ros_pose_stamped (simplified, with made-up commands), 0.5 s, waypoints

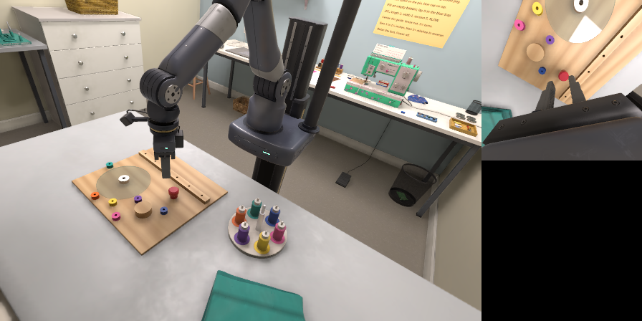R 529 -48 114, -1 0 -100, -68 -73 0, 30. Base. Camera 889 354 546, -72 -37 -58, -54 83 14
pose: {position: {x: 0.5291, y: -0.0475, z: 0.1136}, orientation: {x: 0.931, y: -0.365, z: -0.003, w: 0.001}}
gripper: {position: 0.0296}
base: {forward: 0.0000, left: 0.0000, turn_left: 0.000}

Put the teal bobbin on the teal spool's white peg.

pose: {position: {x: 0.5411, y: -0.1844, z: 0.1107}, orientation: {x: 0.791, y: -0.612, z: -0.004, w: 0.003}}
base: {forward: -0.0002, left: 0.0002, turn_left: 0.000}
